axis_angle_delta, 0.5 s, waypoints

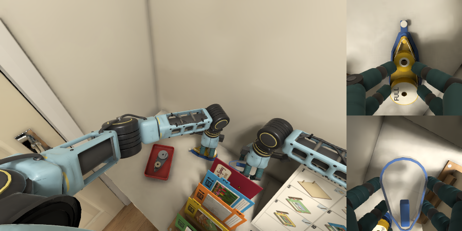R 466 -136 85, 0 1 -100, -99 -11 0, 53, tips 19 -35 130, 19 34 131, -19 29 131, -19 -28 131. L 511 22 40, 0 0 -100, 99 11 0, 17, tips 18 16 130, 19 -17 130, -19 -25 131, -19 25 130. Base. Camera 127 27 676, 61 24 -75, 36 -93 0

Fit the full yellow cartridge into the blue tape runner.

right position: 0.0 0.0 0.0; gripper: 3.8; thumb: 0.0 2.3 -0.5; index: 0.0 -3.6 -1.4; middle: 0.0 -3.4 -1.4; ring: 0.0 3.6 -1.6
left position: 0.2 0.1 -0.5; rotation: 0.03 0.06 1.00 1.1; gripper: 0.2; thumb: 0.0 -1.1 -0.4; index: -0.1 1.6 -0.6; middle: -0.1 1.9 -0.6; ring: -0.1 -2.0 -0.6
base: 0.0 0.0 0.0
